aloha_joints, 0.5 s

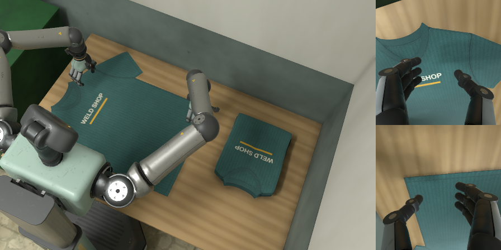R joints 113 33 -131 80 -66 23 -45, 617 -303 96, 0 -1 -100, -100 0 0, 67, tips 0 -42 145, 23 42 147, 0 42 147, -23 42 147. L joints 115 36 -126 93 -68 19 -53, 574 260 106, 0 0 -100, 95 -30 0, 68, tips 0 42 145, 23 -43 147, 0 -43 147, -23 -43 147. Torso joints 678. Base. Camera -246 -539 1671, 45 14 -88, 41 -91 6
[2.012, 0.631, -2.201, 1.624, -1.191, 0.336, -0.932, 0.54, 0.000, 0.042, 0.145, 0.023, -0.043, 0.147, 0.000, -0.043, 0.147, -0.023, -0.043, 0.147, 1.980, 0.580, -2.286, 1.399, -1.155, 0.406, -0.785, 0.53, 0.000, -0.042, 0.145, 0.023, 0.042, 0.147, 0.000, 0.042, 0.147, -0.023, 0.042, 0.147, 0.678, 0.000, 0.000, 0.000]

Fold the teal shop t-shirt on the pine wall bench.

[1.933, 0.607, -2.213, 1.448, -1.178, 0.347, -0.839, 0.40, 0.000, 0.033, 0.145, 0.023, -0.034, 0.147, 0.000, -0.034, 0.147, -0.023, -0.034, 0.147, 1.921, 0.590, -2.238, 1.381, -1.167, 0.357, -0.803, 0.40, 0.000, -0.033, 0.145, 0.023, 0.033, 0.147, 0.000, 0.033, 0.147, -0.023, 0.033, 0.147, 0.677, 0.000, 0.000, 0.000]
